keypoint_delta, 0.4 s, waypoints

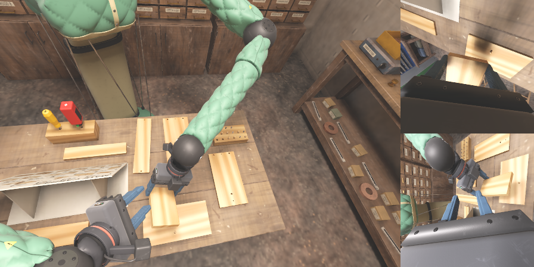R -75 489 100, 35 66 67, 36 57 -74, 40. L -40 673 165, -34 87 -35, 91 40 10, 83. Base. Camera 868, 11 85 51, 99 -13 0

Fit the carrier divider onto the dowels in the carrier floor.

R457574455564461491511489508 L498496497489495500508502500 B500500500
